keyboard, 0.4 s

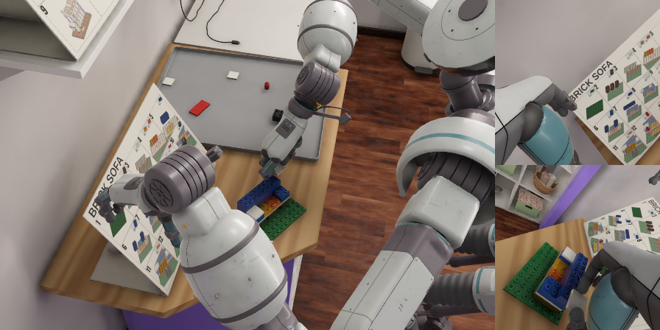R 76 1090 956, -12 98 13, -69 1 -72, 13, tips 25 33 134, 26 79 136, 9 55 79. L -189 881 630, 0 100 0, 87 0 -49, 119, tips 21 14 152, 30 -130 154, 6 -130 154. Base. Camera 1183, 0 75 66, 100 -1 0

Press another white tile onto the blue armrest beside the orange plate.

R> d12 f15 s36 x13
